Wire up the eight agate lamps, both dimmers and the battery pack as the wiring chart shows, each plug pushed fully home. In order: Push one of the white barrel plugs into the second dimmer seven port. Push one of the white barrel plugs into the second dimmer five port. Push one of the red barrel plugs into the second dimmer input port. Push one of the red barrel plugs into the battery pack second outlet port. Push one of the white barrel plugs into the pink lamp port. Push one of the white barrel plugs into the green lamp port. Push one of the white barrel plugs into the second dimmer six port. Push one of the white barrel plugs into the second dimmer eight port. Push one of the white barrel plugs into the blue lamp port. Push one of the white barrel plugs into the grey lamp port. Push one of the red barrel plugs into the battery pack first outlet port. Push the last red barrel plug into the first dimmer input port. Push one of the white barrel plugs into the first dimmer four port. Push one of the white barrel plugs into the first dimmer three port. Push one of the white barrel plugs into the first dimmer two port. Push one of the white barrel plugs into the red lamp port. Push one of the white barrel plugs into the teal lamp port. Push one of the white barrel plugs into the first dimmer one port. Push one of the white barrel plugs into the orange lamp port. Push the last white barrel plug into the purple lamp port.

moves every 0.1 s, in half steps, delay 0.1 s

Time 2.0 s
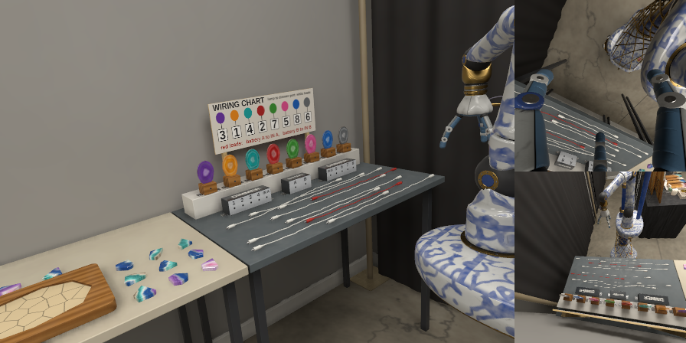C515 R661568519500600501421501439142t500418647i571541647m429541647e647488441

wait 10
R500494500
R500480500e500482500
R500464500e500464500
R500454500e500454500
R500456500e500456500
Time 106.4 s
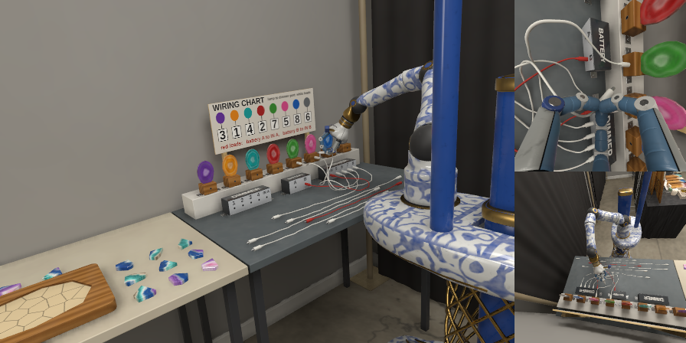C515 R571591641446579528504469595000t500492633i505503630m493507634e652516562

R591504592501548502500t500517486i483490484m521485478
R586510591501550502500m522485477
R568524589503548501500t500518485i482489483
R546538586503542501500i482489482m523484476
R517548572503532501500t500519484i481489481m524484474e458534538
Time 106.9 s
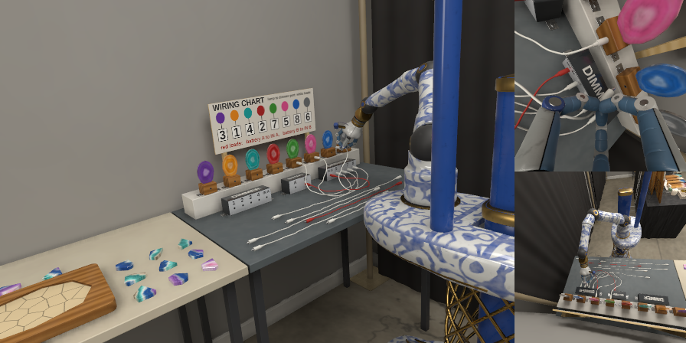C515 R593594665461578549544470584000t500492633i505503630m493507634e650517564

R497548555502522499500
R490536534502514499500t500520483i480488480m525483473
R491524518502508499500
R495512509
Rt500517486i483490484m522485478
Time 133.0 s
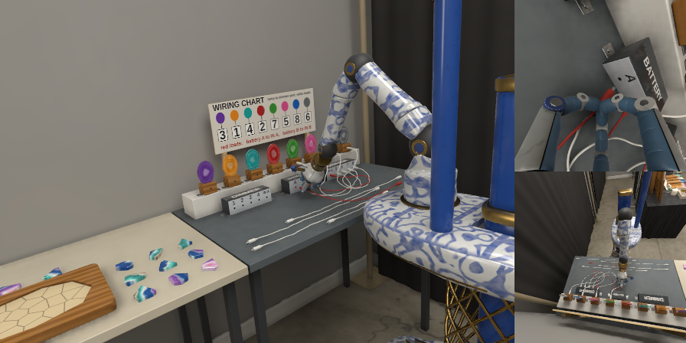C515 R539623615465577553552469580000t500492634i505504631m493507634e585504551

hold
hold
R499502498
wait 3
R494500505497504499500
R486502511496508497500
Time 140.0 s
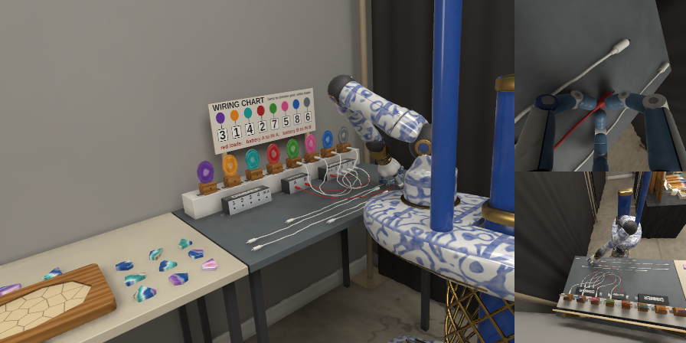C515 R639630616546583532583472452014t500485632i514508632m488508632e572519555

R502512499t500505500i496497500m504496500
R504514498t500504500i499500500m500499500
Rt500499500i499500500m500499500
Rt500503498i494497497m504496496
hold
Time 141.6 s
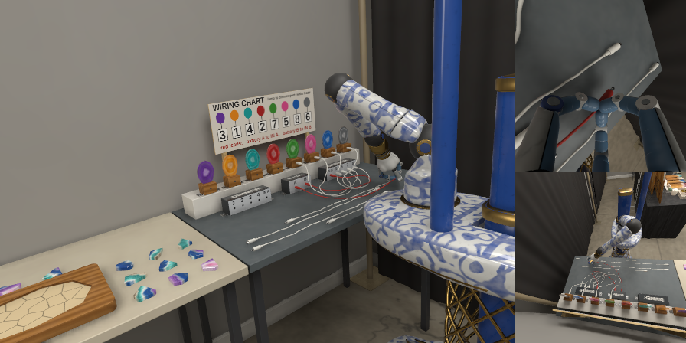C515 R638624615546583532583472452001t500491632i506503630m492507633e568518550

R499496498t500507495m509493492
R495482498500496500500t500508495i494497496m510492492
R487462495500492500500i493496495m511492491
R471440492502486499500t500509494m511491491
R452428488502480499500t500510493i492495494m512491489
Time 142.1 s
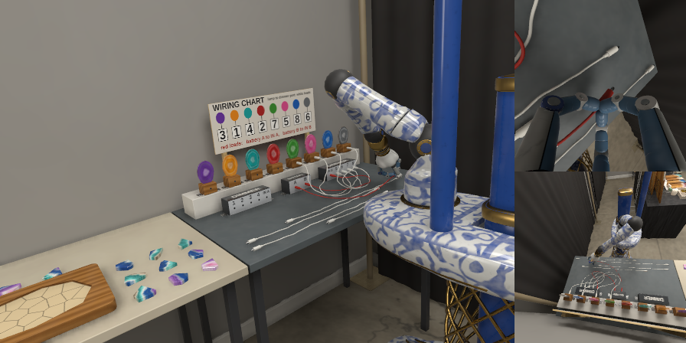C515 R636618614545583534585472456001t500491632i506503630m492507633e568515547

R425432478502472499500i491495493m513490489
R402442472503466501500t500511493m514490488
R388450470504464500500t500511492i490494492m514489487
R383456470504466498500t500512491i489494491m515489486
R381462469504466498500i488493491
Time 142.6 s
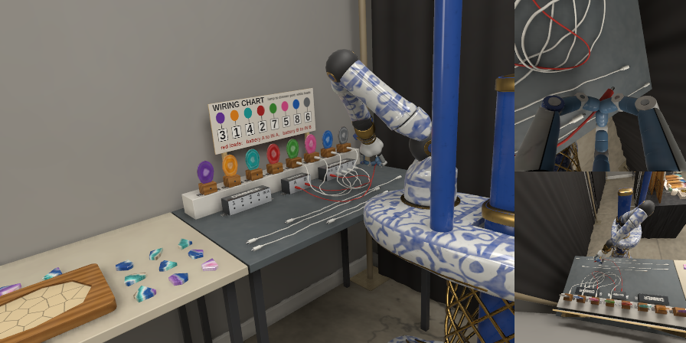C515 R613602608533581548594473480001t500492633i505504630m493507633e565501524

R380464467502464499500t500513491i488493490m516488485
R381470469502464499500t500513490i487492489m517487484
R378478468504464498500
R376488469504462500500t500515489i486491488m518486482
R376496469504462500500t500515488i485491487m519486481
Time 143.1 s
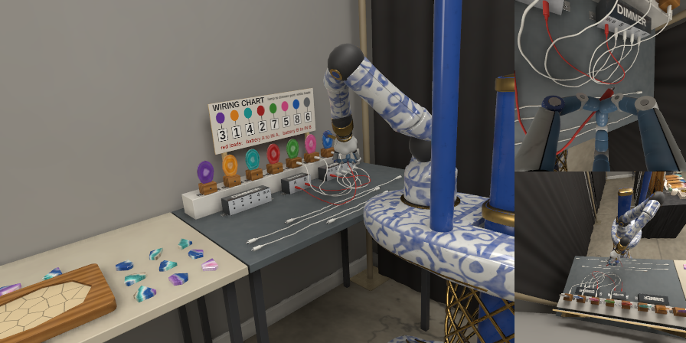C515 R580594600517579558595472510001t500492633i505503630m493507634e562498498

R376506469503462501500
R376516469504462500500t500516487i484490485m520485479
R379524470504462500500
R381532469503462501500t500517486i483490484m522485478
R381540469503462501500i482489483m522484477
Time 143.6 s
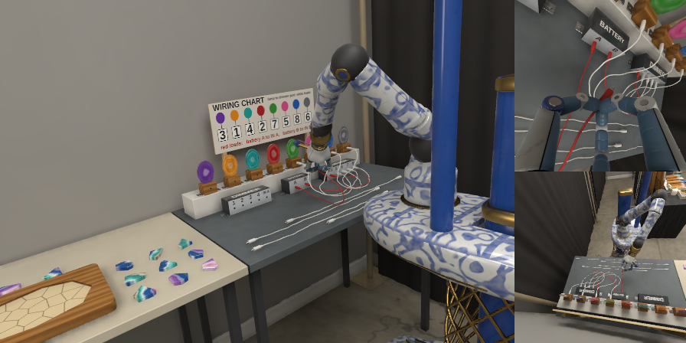C515 R547597592497577564586470541000t500492633i505503630m493507634e562499488

R383544470503462501500t500518485i482489482m523484476
R384546472503462501500t500519484i481489481m523484475
R386548475503464501500i481489480m524484473
R399556493503466501500t500520483i480488480m524483473
R417564511503468501500
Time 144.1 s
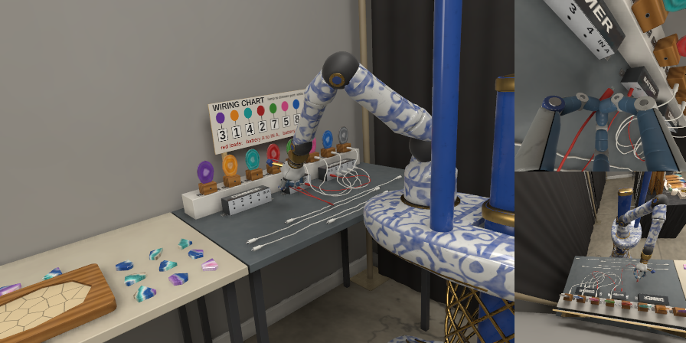C515 R516610584477575562569468565000t500492633i505503630m493507634e557503494

R446562531501474502500
R471552536499482503500
R486536531499490503500
R494522520499494503500
R499512512t500519484i481489481m523484474
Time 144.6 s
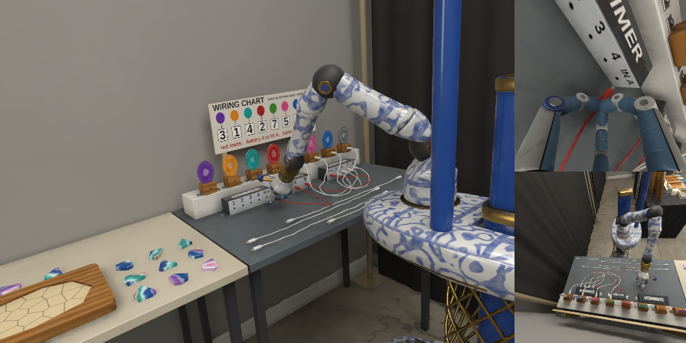C515 R505623591467574558557467575000t500492633i505504631m493507634e553510514

Rt500517486i483490484m521485478
R499500503500498500500t500515488i485491487m519486481
hold
hold
hold
R496498502
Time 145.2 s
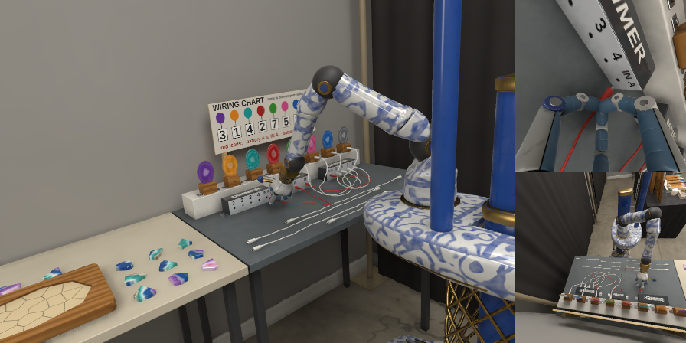C515 R505624592466574557556467576000t500492634i505503631m493507634e554511518

R492498506
R489500510
R491500513
R491500513
R493500512
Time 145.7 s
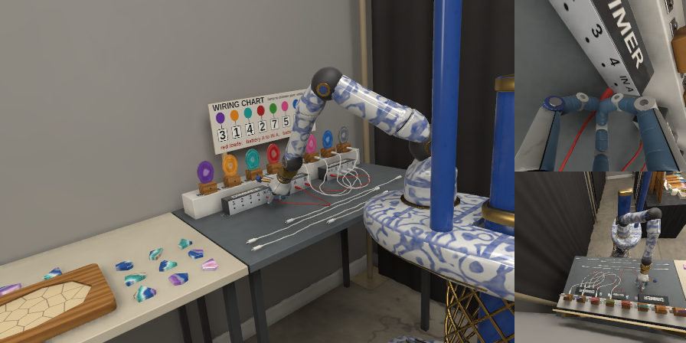C515 R503624594466574557556467576000t500492634i505503631m493507634e553512518

R494500512
R494498512
R491498513t500517486i483490484m521485478
R491500513t500519484i482489481m523484475
R492498515t500520483i480488479m525483472
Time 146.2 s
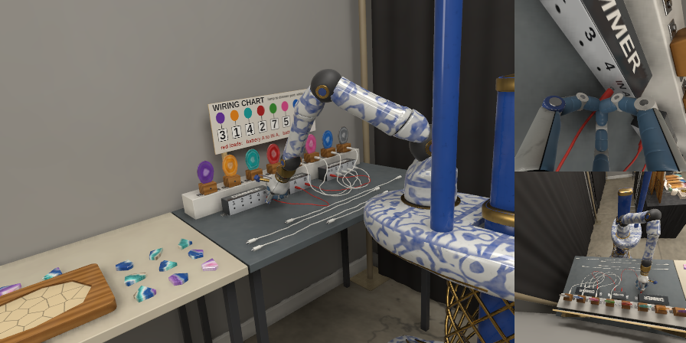C515 R502624596466575557556467576000t500492634i505503631m493507634e552513519

R492498515
R491498513
hold
R495498509
hold
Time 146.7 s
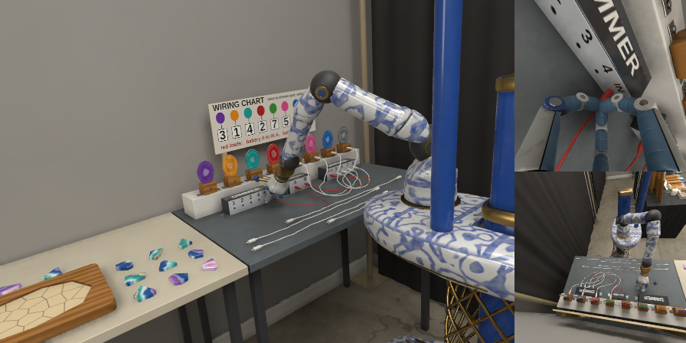C515 R501624597466575557556467576000t500492633i505503631m493507634e552514520

Ri481488480m524483473
R496498506t500511489i489493488m516488482
R499498503t500494496i506503498m498499493
R503498496t500482499i518510502m484507498
R507496488t500479502i519511504m481509500
R514484478t500485502
R518472473500496500500t500495500i507504501m493503501
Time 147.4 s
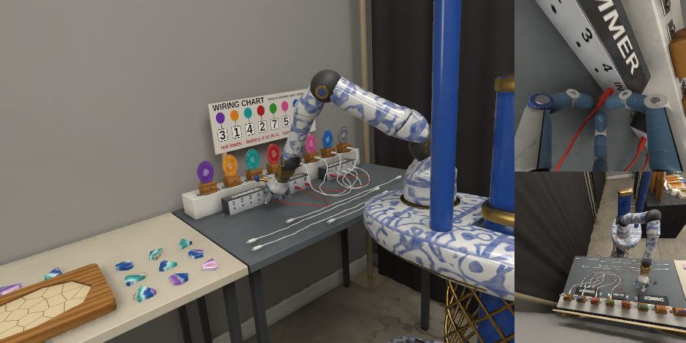C515 R502624596466574558556467576028t500476632i518510632m481511632e552513519

R522460472499480498500t500499500m499501500
R525450473497460495500t500501500
R528448471497446495500
R530452466496442495500
R534464459496442495500
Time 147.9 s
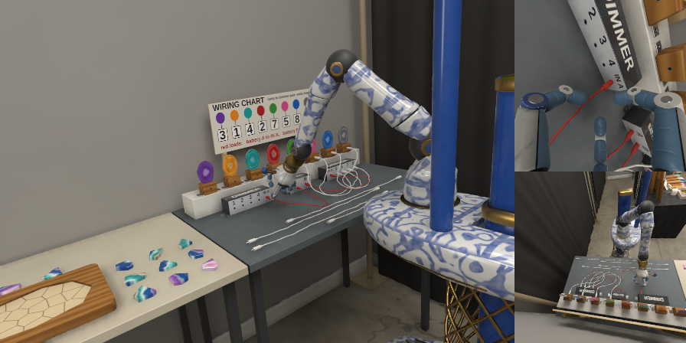C515 R507613588455576548535466587041t500471633i525514633m475515632e569499527

R536478456496440495500
R539486452496440495500
R542492449496440495500
R543494446496440495500
R542494449496440495500
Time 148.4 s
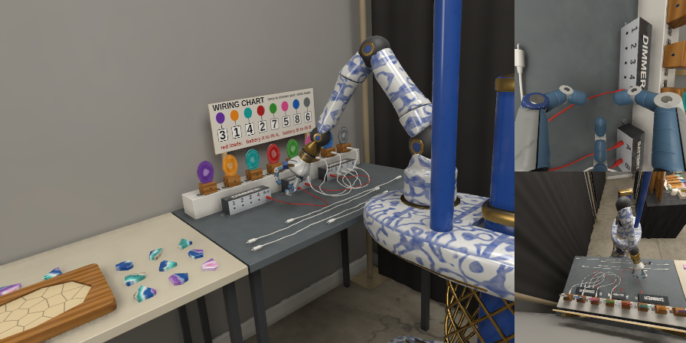C515 R517608576442579519485467593041t500472633i525514633m475515632e598493545

R541492451496440497500
R539494452496440497500e628586585
R531498458496442495500e605600578
R522506467496444495500e571604568
R507524474496450497500
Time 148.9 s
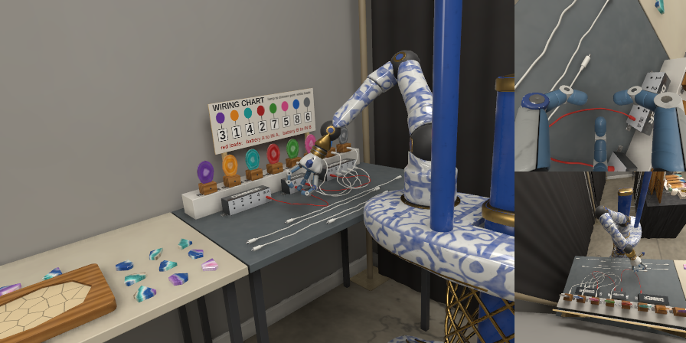C515 R527607562444582488439469573041t500472633i525514633m475515632e629508564

R498534481496458497500
R493530490496474497500
R495516498499488498500
R498506501500496500500
hold
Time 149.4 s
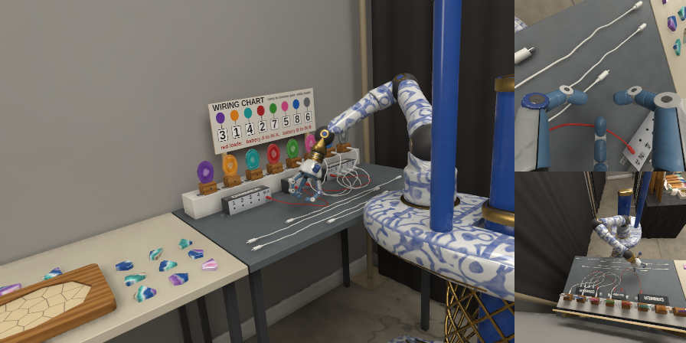C515 R528613558453583471419472552041t500472633i525514633m475515632e631525574

hold
hold
R492508493t500506500i495497500m504497500
R484516485t500511500i490494500m509494500
R479524479500498500500t500511500i490494500m510494500
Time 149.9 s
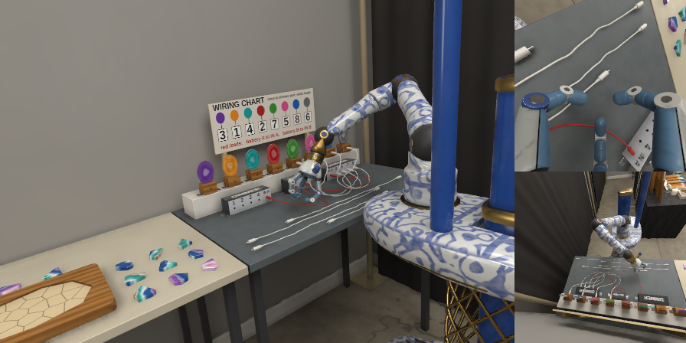C515 R527614557453583470419472552039t500473633i524514633m476514632e630526575

R475528476t500503498i494497497m506497497
R474530475500498500500t500497500i499499500m501499500
R475532476500498500500t500501500i499499500m502499500
R480532481500498500500m501499502
R487530486t500503499i495498498m504498498
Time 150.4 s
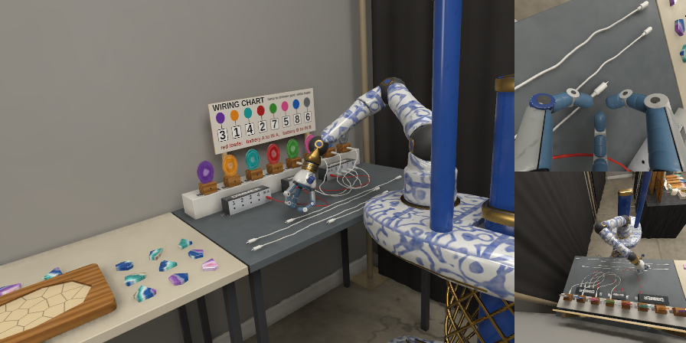C515 R521621551453583469418473550021t500480632i515509632m484509632e620528576

R492528493t500509494i486492491m513492491
R496526495t500502499i497499498m503498498
R496518497t500499502i504502503m497502503
R499512498m494504505
Rt500498502
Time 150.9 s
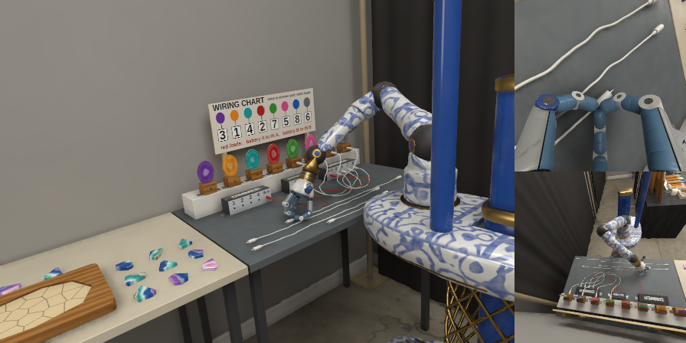C515 R518628549454583469418473550008t500486631i510505629m490505630e614530577

hold
Rt500498501
hold
R500502500t500502501i498499500m502499500
R500506500t500504501i496498500m504498500
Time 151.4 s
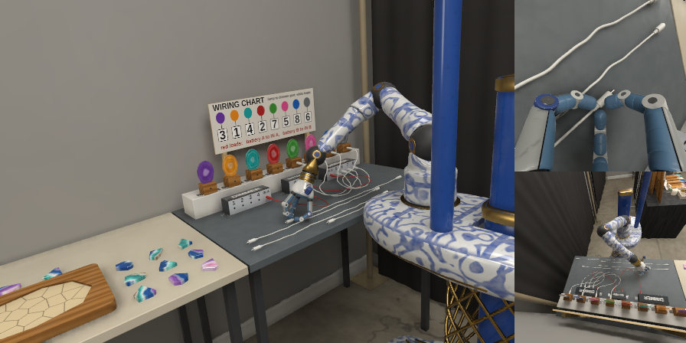C515 R518629549454583469418473550014t500485632i514508632m487508632e614530577

R500510500t500504501i496498500
R498512501t500505500i496498500m504497500
R498512501t500505500i500500501m503497500
Rt500503498i495497497m504497497
Rt500504497i494497496m504496496
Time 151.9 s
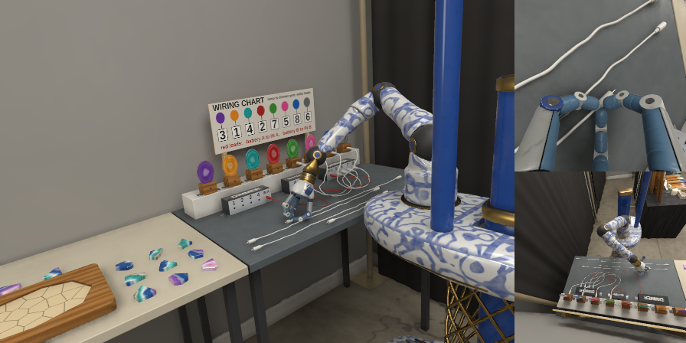C515 R519629549453583469418472550008t500490633i512507633m491507633e613531577

hold
Ri494497498m504496497
R498504501
R498498501e506508504
R500490500
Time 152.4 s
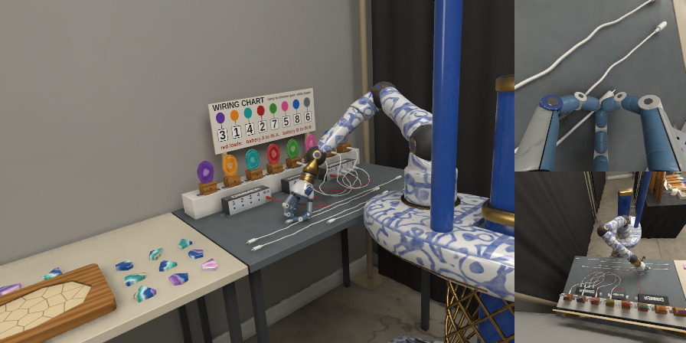C515 R518629549454583469418473550005t500490633i508505630m491507632e613530577

R500480500
R504470503t500504497i497498498m506495496
R506468504t500505497i497498498m506495495
R506478504i497498498m507494495
R501490502t500506496m507494494
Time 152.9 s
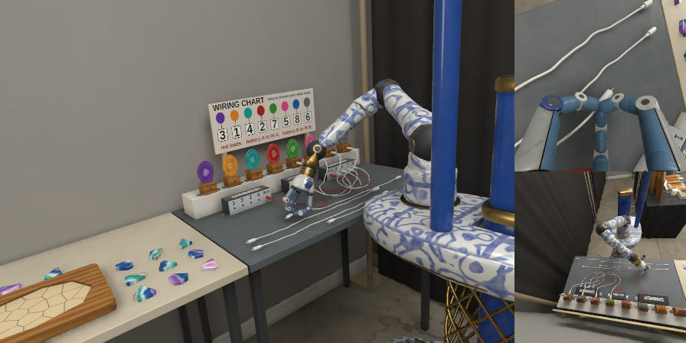C515 R519623550453583469418472550002t500491632i506503630m492506632e617528576

Ri496497497m508494494
R500500500t500507496i495497497m509493493
Rt500508495i494496496m510493492
R500498500500502500500
R497484504501512502500t500509494i493496495m511492491
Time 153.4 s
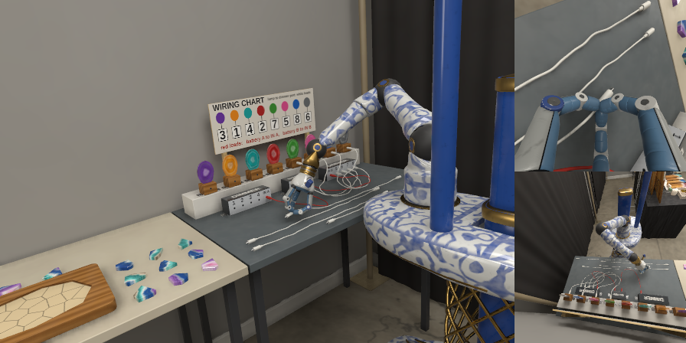C515 R519623550453583469418472550001t500491633i505503630m492506633e617528576

R494470510501524502500i492495494m512491490
R486456518501540502500t500510493i491495493m513491489
R481450525502554504500
R476458529502560504500t500511492i490494492m514490488
R474474533502560504500t500512492m515489487
